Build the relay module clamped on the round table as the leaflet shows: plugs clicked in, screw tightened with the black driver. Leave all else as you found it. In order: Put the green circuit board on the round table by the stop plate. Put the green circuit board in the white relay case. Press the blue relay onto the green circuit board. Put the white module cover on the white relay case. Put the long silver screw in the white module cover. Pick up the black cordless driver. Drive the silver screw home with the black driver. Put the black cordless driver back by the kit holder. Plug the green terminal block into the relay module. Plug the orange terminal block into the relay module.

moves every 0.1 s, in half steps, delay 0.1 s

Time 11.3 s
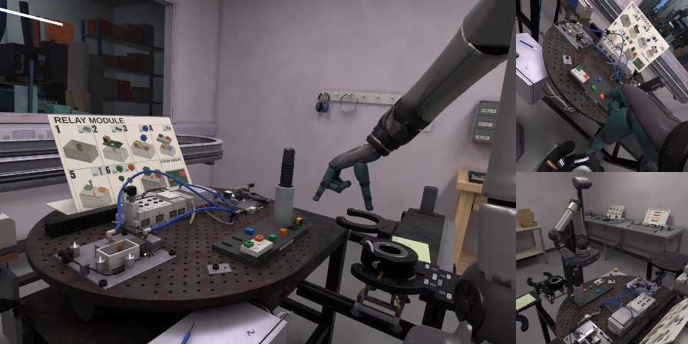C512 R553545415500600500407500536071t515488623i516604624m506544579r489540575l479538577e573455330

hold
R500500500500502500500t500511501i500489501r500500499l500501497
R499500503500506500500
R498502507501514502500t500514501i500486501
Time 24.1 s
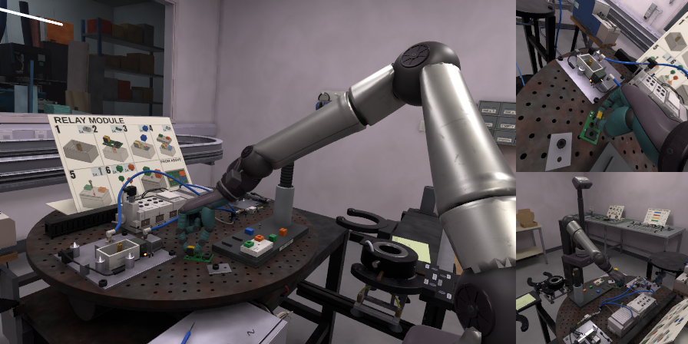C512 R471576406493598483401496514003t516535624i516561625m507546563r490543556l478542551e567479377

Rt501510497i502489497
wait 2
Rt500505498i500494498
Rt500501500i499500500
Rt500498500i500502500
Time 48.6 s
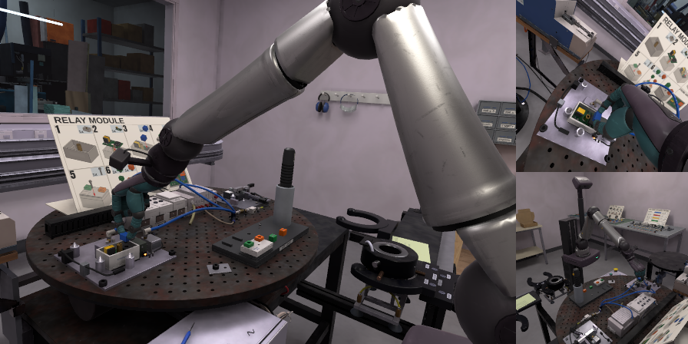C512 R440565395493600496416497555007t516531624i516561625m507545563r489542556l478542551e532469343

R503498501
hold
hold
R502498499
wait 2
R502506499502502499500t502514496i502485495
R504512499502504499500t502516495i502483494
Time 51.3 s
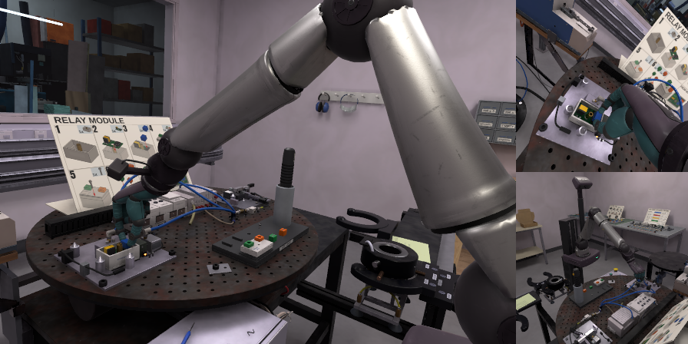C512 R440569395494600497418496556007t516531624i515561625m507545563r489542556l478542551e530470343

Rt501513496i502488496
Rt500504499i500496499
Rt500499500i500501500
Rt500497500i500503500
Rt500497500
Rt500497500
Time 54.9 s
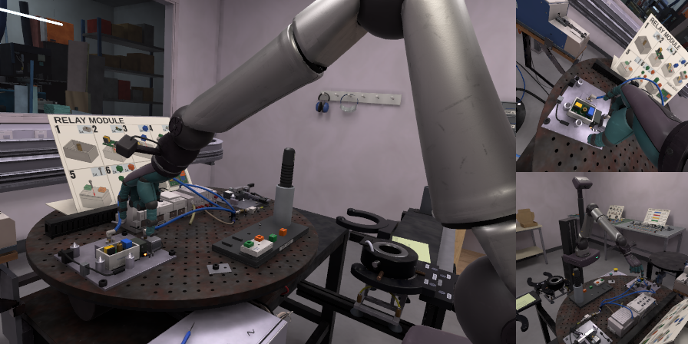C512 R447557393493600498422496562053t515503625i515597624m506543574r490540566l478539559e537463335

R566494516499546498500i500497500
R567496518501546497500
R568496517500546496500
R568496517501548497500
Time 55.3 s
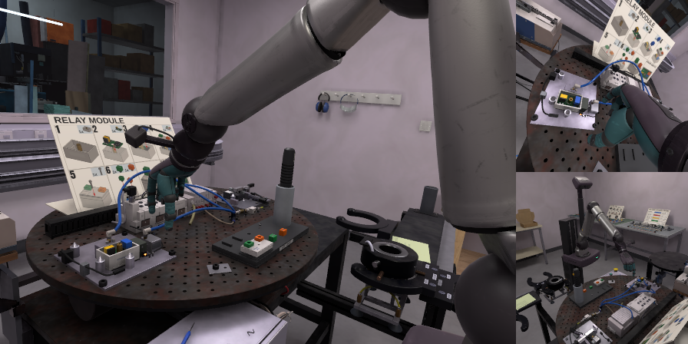C512 R458555396494600499441497581050t515502624i515591625m506543574r490540566l478539559e538461324

R568498517499548498500
R567498518499548498500
R569498519499546496500
R567498518501546497500
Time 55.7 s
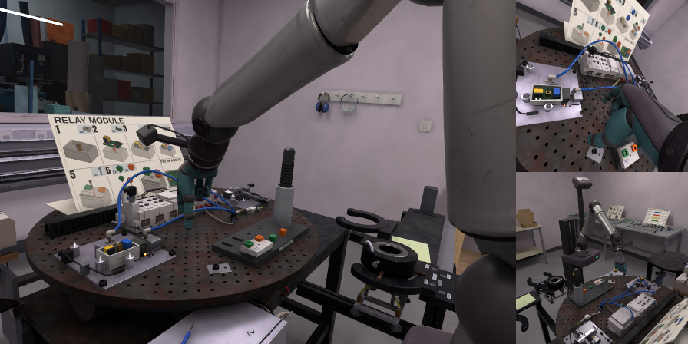C512 R470555399495600500467498594050t515502624i515591625m506543574r490540566l478539559e537461316

R568498517501546497500
R568500517501546497500
R567498519499548496500
R567498519499548496500
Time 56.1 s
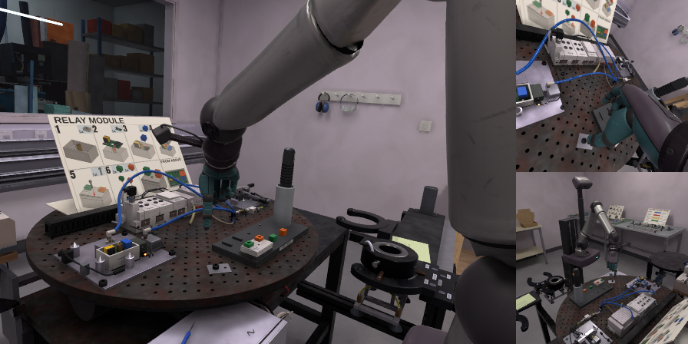C512 R481555402496600502494498600050t515502624i515591625m506543574r490540566l478539559e535462311

R567498518499546498500
R568498517499546498500
R568498517499546498500
R568500517499546498500
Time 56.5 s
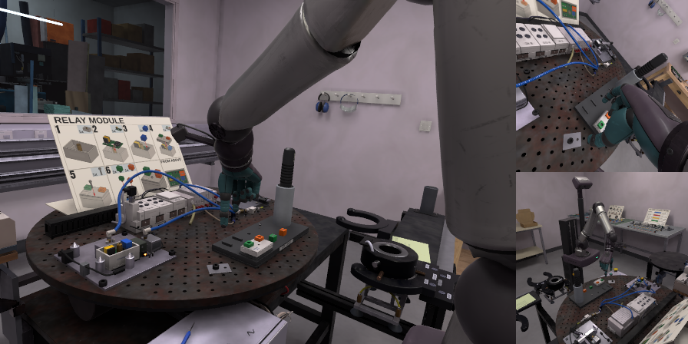C512 R493554405498600502522498597050t515502624i515591625m506543574r490540566l478539559e532464308

R564504516501546497500
R557524515501538497500
R545546513499530498500
R528554506499518498500
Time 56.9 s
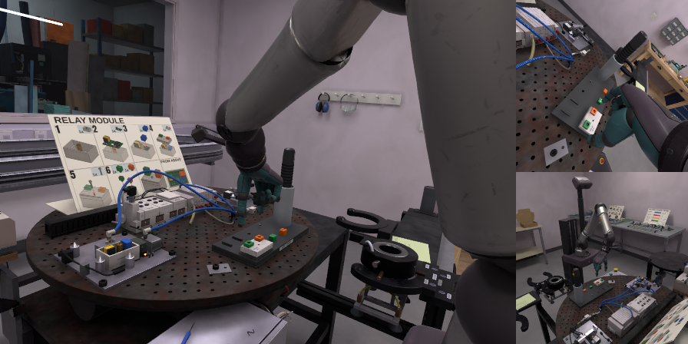C512 R504556408500600503548498588050t515502624i515591625m506543574r490540566l478539559e527467308

R514546503
R506528500
hold
hold
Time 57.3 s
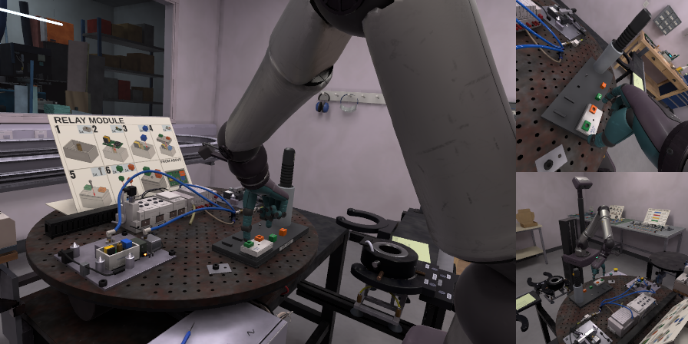C512 R507564409501600502555498584050t515502624i515591625m506543574r490540566l478539559e521470310

hold
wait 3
R503508501
R503520501498502501500
R503528501
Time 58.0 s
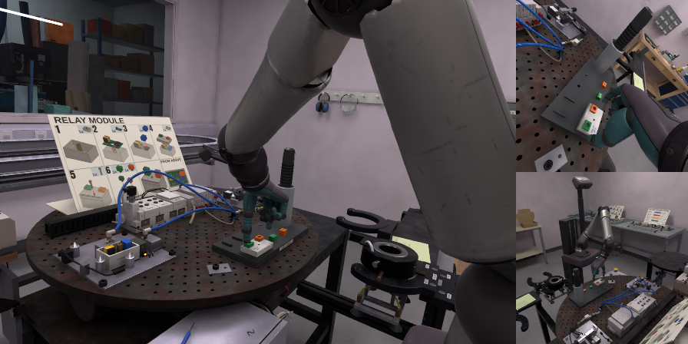C512 R507564409501600502554498584050t515502624i515591625m506543574r490540566l478539559e521471310

R503532501
R503530501
R502524499
R503514501
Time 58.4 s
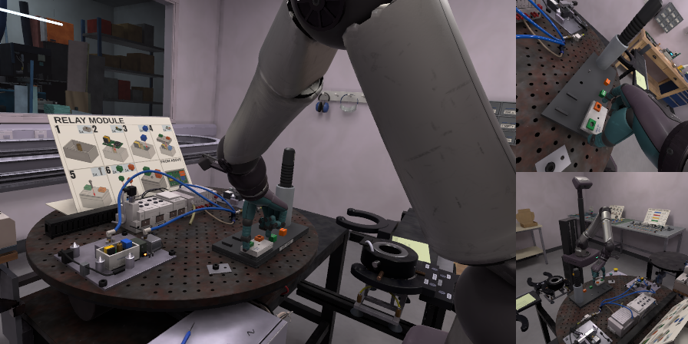C512 R507570409501600501555498583050t515502624i515591625m506543574r490540566l478539559e517473311

hold
hold
R502500499
hold
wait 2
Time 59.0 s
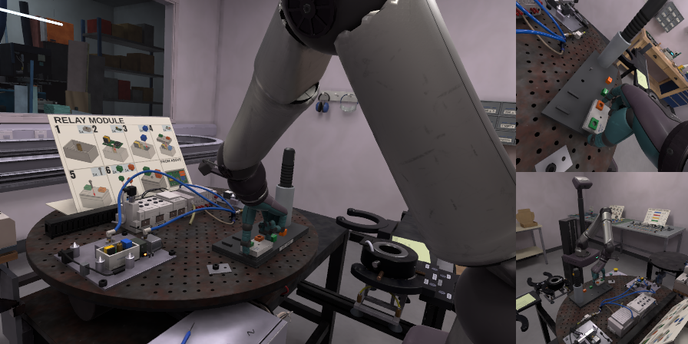C512 R507572409501600501555498583050t515502624i515591625m506543574r490540566l478539559e516474312

Rt500504500i500494500
hold
Rt500504500i500494500
Rt500504500i500495500
Rt500504500i500495500
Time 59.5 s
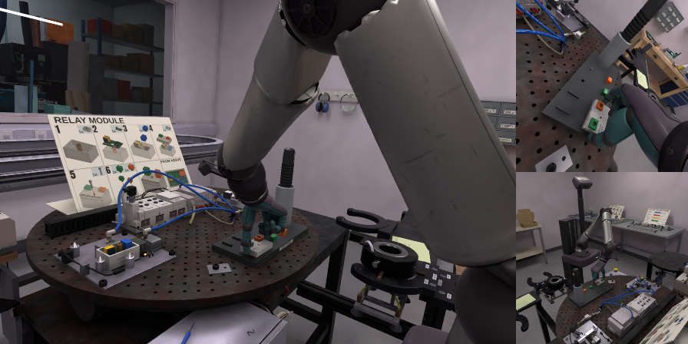C512 R507572409501600501555498583044t515506624i515585625m506543574r490540566l478539559e516474312

hold
Rt501507500i501493500m500500497r500500497l501500498
hold
Rt501508500i501492500m500500497r500500497l501500497
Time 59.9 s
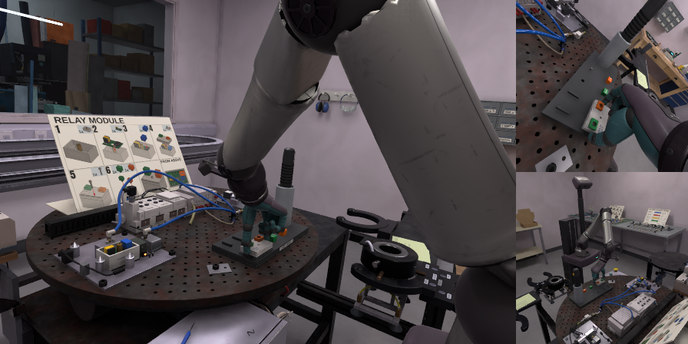C512 R507572409501600501555498583042t515506624i515584625m506543573r490540565l479539559e516474312

Rt500508500m500500497r500500497
Rm500500497l500500498
Rm500500497r500500497l500500498
hold
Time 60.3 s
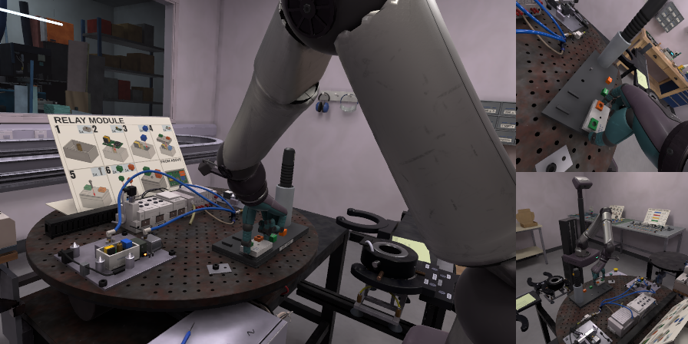C512 R507572409501600501555498583042t515507624i515583625m506544568r490540561l479539555e516474312

Rm500500497r500501498l500501498
R503492501
R503482501
R497460499m500501499r500501499l500501499
R490434497
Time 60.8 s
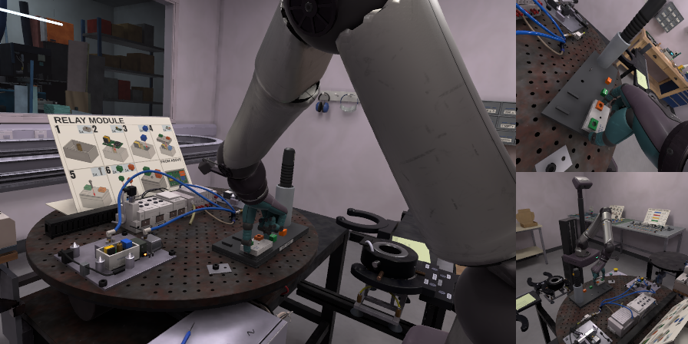C512 R507571409501600501555498583042t515507624i515583625m506544565r490541559l478540553e517473311

R471422492
R442426483r500501499
R412446478
R391470471
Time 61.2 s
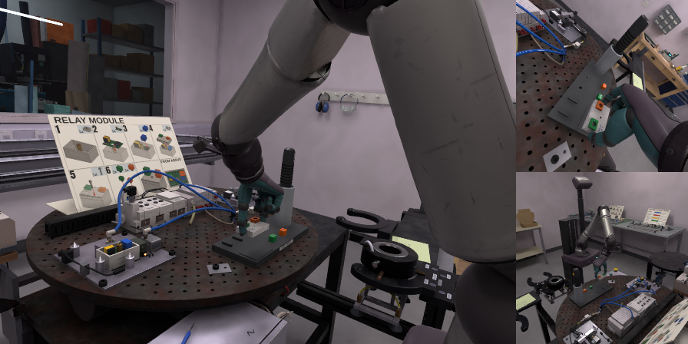C512 R503559408501600502555498583042t515507624i515583625m506545565r490542558l478541553e522470309

R382490470
R379498469
R378500467
R378500467
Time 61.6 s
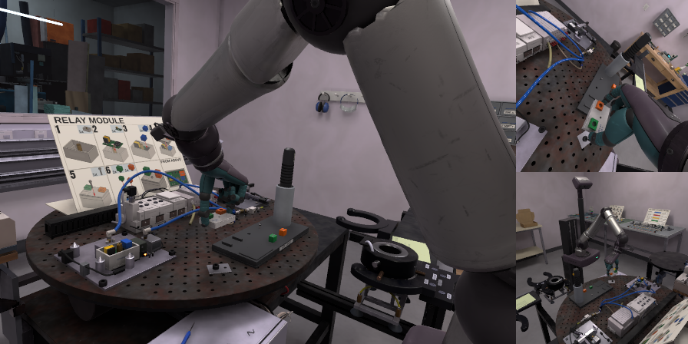C512 R482555402501600502555498583042t515507624i515583625m506545565r490542557l478541552e515475307

R378500467
R377500469
R377500469
R379504469
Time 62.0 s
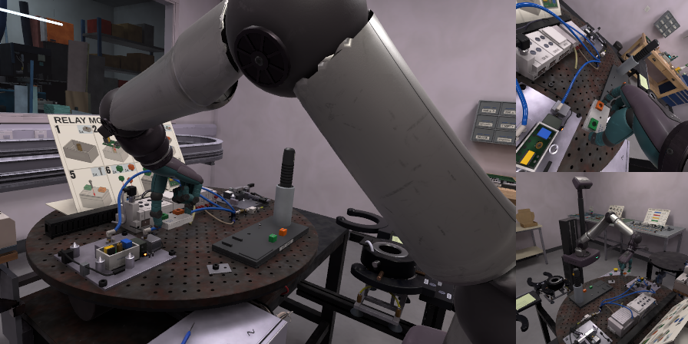C512 R461555397501600502555498583042t515507624i515583625m506545565r490542557l478541552e506484308

R396516473
R419536479
R448548488
R474546493
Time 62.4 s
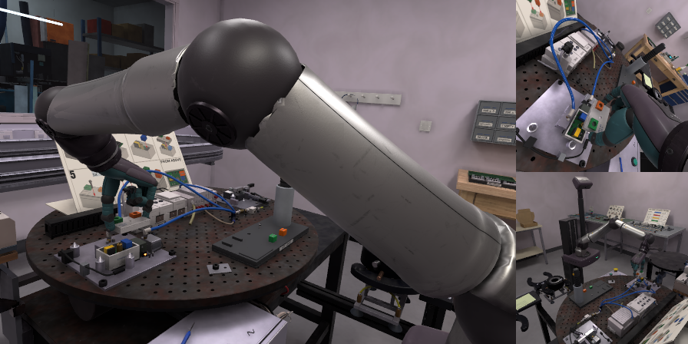C512 R441558392501600502555498583042t515507624i515583625m506545565r490542557l478541552e497495312

R490532497
R500518500
R503506501
hold
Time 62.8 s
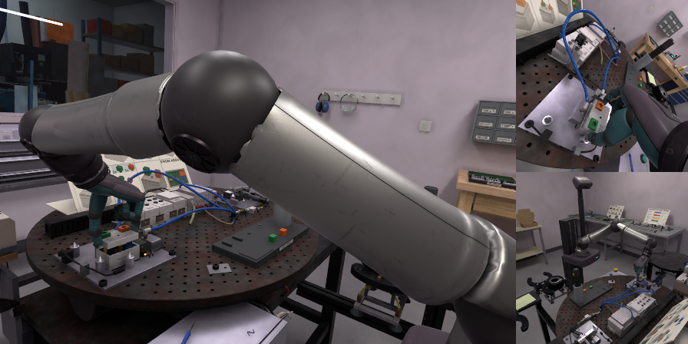C512 R437565391501600501555498583042t515507624i515583625m506545565r490542557l478541552e495499313

hold
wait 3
Rt502508500i500493500
hold
hold
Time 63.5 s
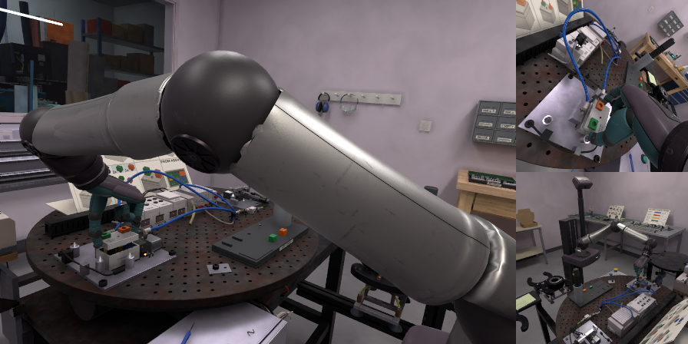C512 R438565391501600501555498583042t516507624i515584626m506545565r490542557l478541552e495499313

R505504502500502500500
R505510502t499507500
R505514502498502501500
R505514502
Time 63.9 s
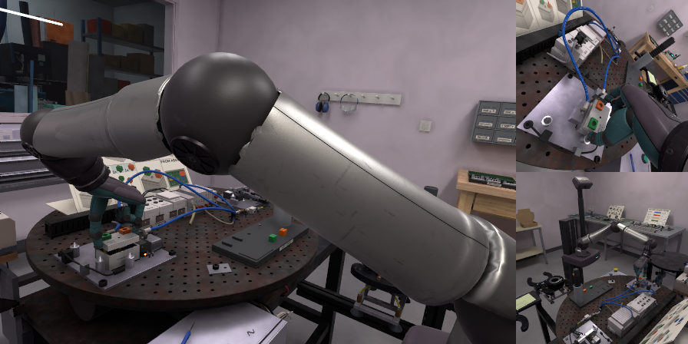C512 R438566391501600501556498583042t516507624i515584626m506545565r490542557l478541552e495500313

R505512502
R503508501
R503504501
hold
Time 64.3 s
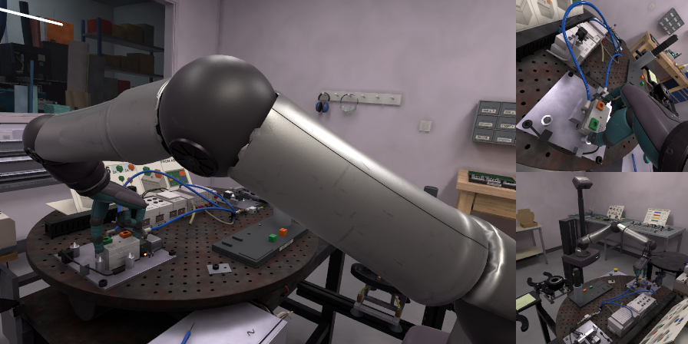C512 R438568391501600501556499583042t515507624i515584626m506545565r490542557l478541552e494500313

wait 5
Rt500504500i500496500
Rt500501500i500500501
Rt500498500i500502500
Rt500496500i500504500
Rt500496500i500504499
Ri500504500
Rt500499500i500503500m500499504r500500502l500500502
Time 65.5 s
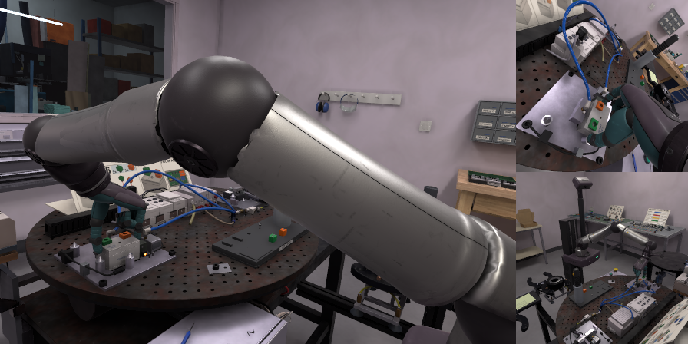C512 R438568391501600501556499583048t515503624i515587626m506545565r490542557l478541552e494500313

Rt500501500m500499507r500497504l501497503
Rt500501500m500499507r500498506l501498504
Rm500500505r500500504l500499502
Rr500501503l500500502
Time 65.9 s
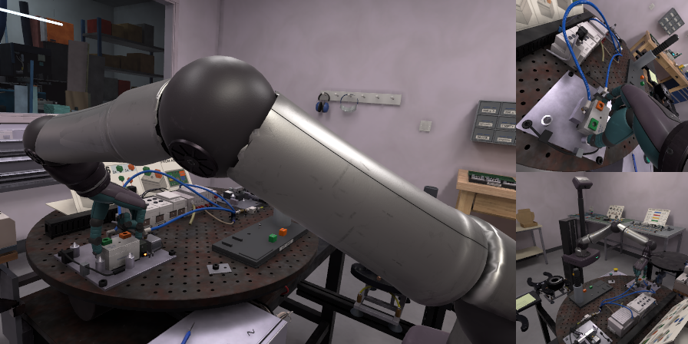C512 R438568391501600501556499583049t515503624i515590626m506543571r490540561l479539556e494500313

Rr500500502l500500502
Rm500500501r500500502
Rr500500502l500500502
R503494501
R503488501
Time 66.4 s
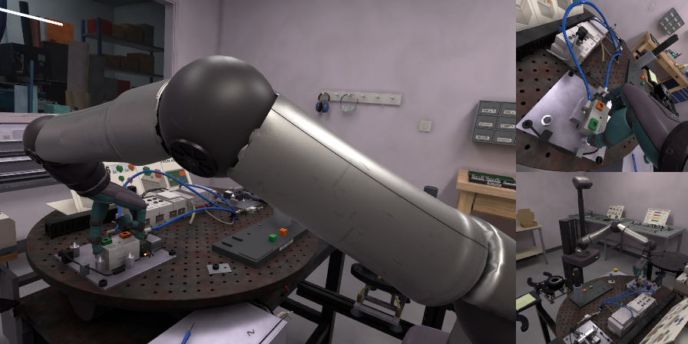C512 R438568391501600501556499583049t515503624i515590626m506543574r490540566l478539559e494500313

R503474501
R503460501
R503456501
R503462501
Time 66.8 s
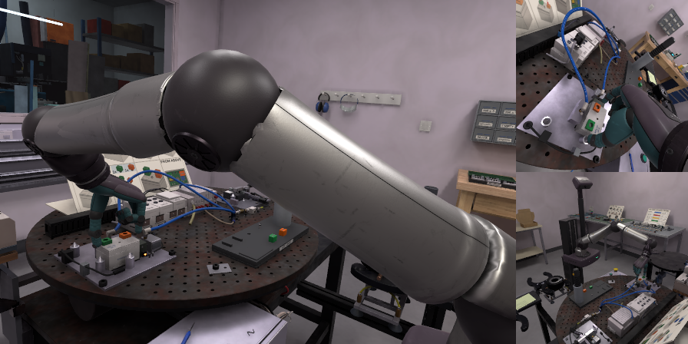C512 R438564391501600501556499583049t515503624i515590626m506543574r490541566l478539559e495499314

R503474501
hold
hold
hold
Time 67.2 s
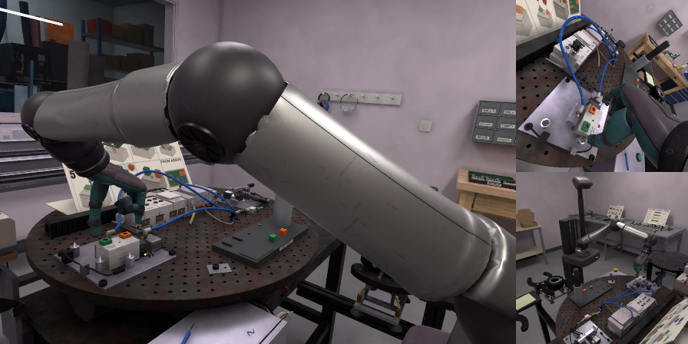C512 R438560391501600501556499583049t515503624i515590626m506543574r490541566l478539559e496498314

hold
Ri500501500
Rt500496500i500505500
Rt500491500i500510499
Rt500487499i500512498
Rt500489498i500510498
Rt500494499
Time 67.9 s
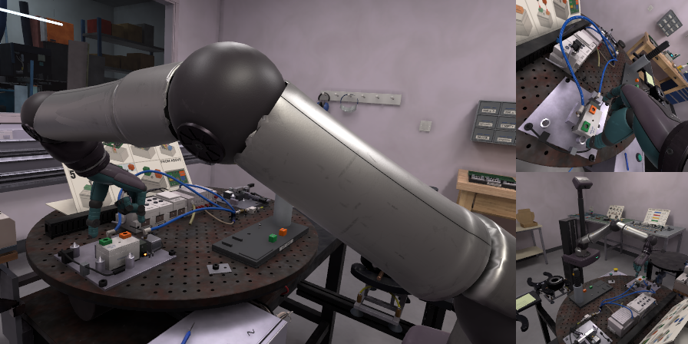C512 R438560391501600501556499583063t515494624i515600625m506543574r490541566l478539559e496497314

hold
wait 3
R511498507500496500500t500511502i500490502
R520498514502490499500t500516501i500482499
R538496526502478499500t500515499i500484497
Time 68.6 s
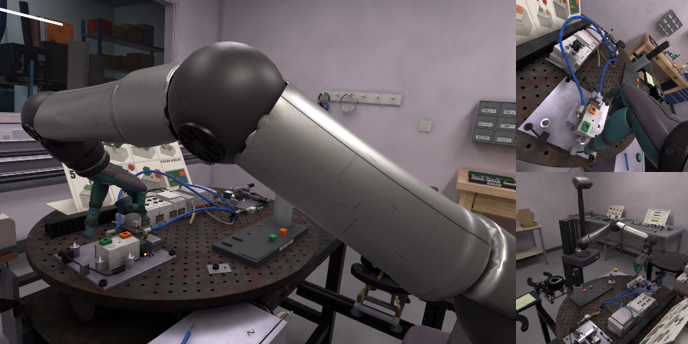C512 R438560391501600501556499583068t515490624i515603624m506543574r490541566l478539559e496497314

R550494537501468497500t500510493i500487488
R565492546500460496500t500511487i501488485
R571492552502456495500t501510485i502490488
R576494555503454497500t502511489i502491494
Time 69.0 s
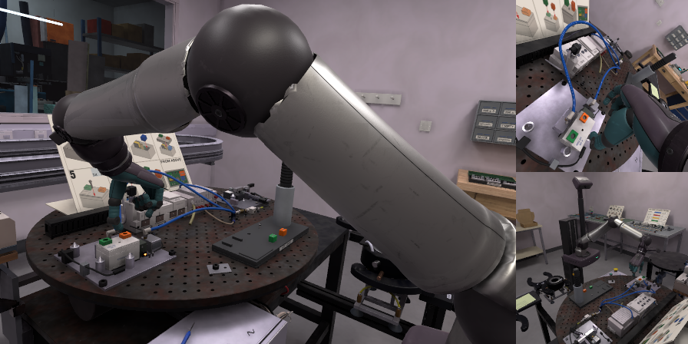C512 R446559397502600501541498591037t515509618i515580614m506543574r490541566l478539559e501490312

R576494555503454497500t501512494i501491498
R576494555503454497500t501509498i501488500
R574492555502454495500t501510499i501495500
R576492555502454495500i501495500
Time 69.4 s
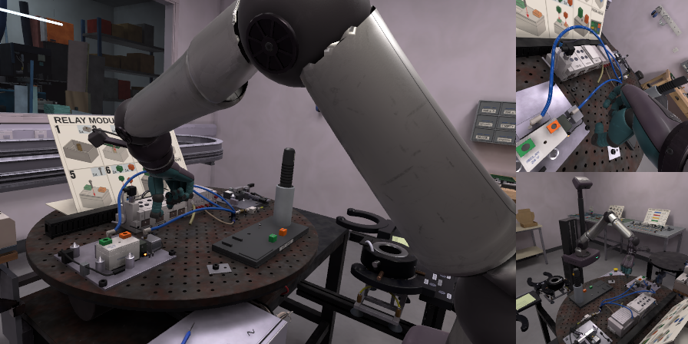C512 R458558406504600504514496599017t517523607i517568608m506543574r490541566l478539559e510479313

R574492555501454497500i500497500
R576494555501454497500t500498500i500498499
R576494555501454497500t500498499i501495498m500500498r500500498l501500499
R576494555503452497500t500502500i500499500m500501500r499500500l501500500
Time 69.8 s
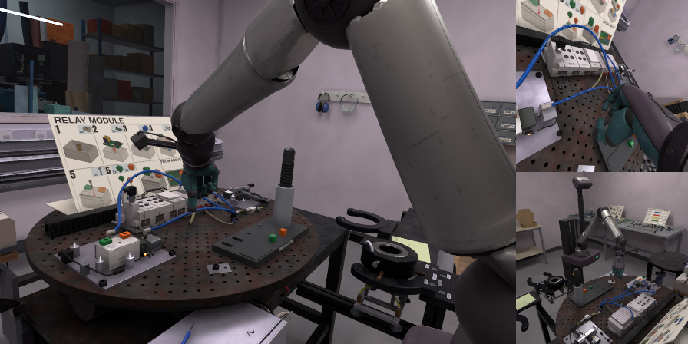C512 R471557416505600505486495599009t518529606i518563608m506543574r490541566l478539559e521470320

R576492555503452497500t500504500m500500501
R576492555503454497500t500502500r500500501l500500501
R576492555502454495500t500501499i500497499m500500499r500500499l500500499
R576492553502454495500t500501500i500499500m499500500r501500500l500500501e591484570
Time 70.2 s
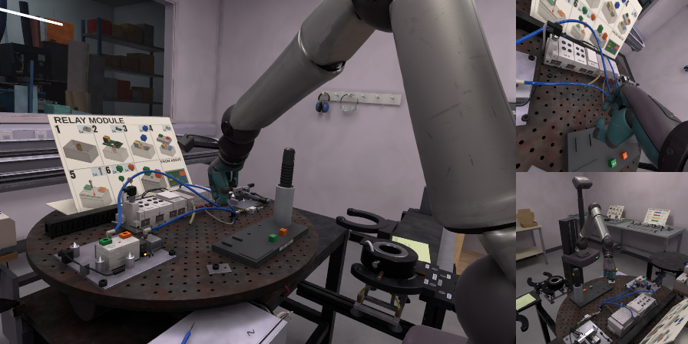C512 R484556426506600508458495591006t518531606i518562608m506543574r490540566l479539559e536463331

R576492553500452496500i500498499m500500499l500500499e588492567
R576492555501452497500i500501501m500500501r500500501l500500501
R574496555503454497500
R571512552503456497500
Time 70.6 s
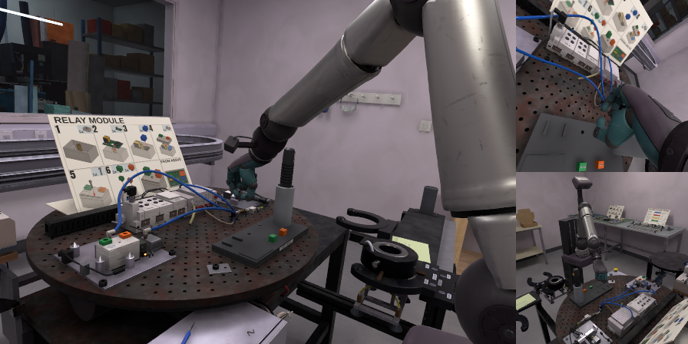C512 R497555435506599510434496575005t518532606i518560607m506543574r491540566l479539559e551461344

R564534544501462497500i500501500
R548556531502470499500
R531568520502482499500
R516564509500490500500
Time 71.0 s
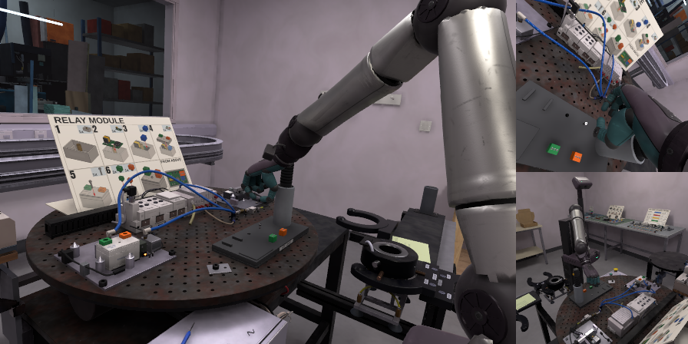C512 R508560443505599513419497558005t518532606i518562608m506543574r490540566l479539560e563464356

R507550502500496500500
R504528499
hold
hold
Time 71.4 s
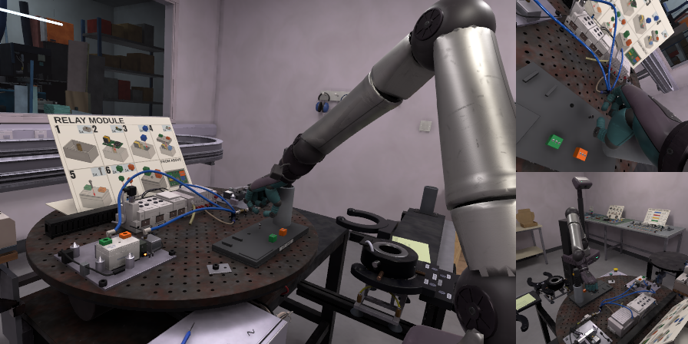C512 R510570445505599513416497554005t518532606i518562608m506543574r490540566l479539560e566468362

hold
hold
hold
hold
R501498497
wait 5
R499506498
R499512498
R497520497
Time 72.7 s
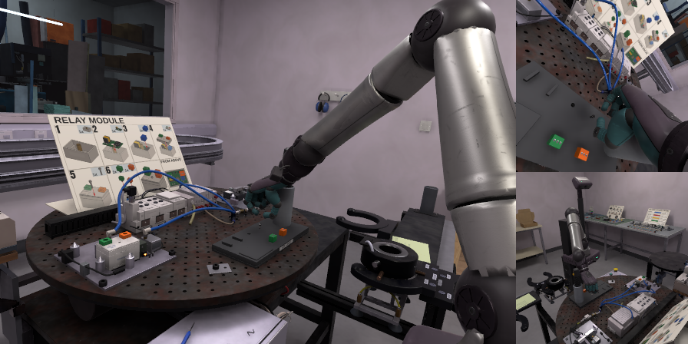C512 R510570445505599513416497554005t518532606i518562608m506543574r490540566l479539560e566468363

R499522498
R499522498
R502518499
R501512497
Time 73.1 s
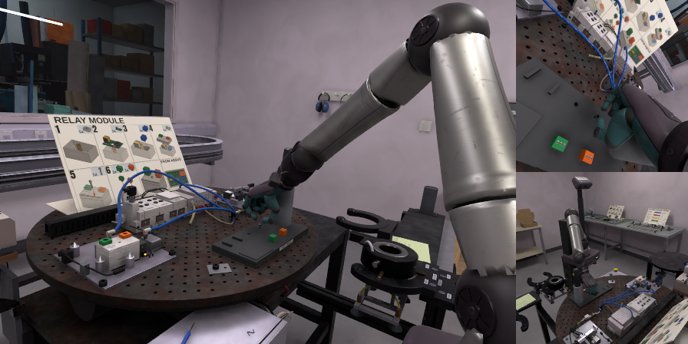C512 R509574445505599513416497555005t518532606i518562608m506543574r490540566l479539560e566469365

hold
hold
hold
Rt500505500i500495500
hold
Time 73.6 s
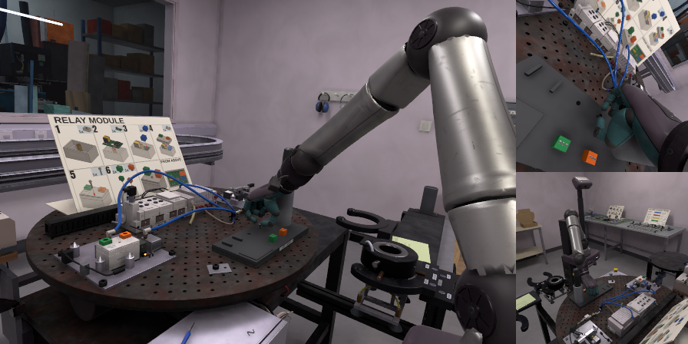C512 R509576445505599513416497554005t518532606i518562608m506543574r490540566l479539560e567470366

Ri501495500
Ri501495500
Rt500501500i501495500
Rt500501500i500495499
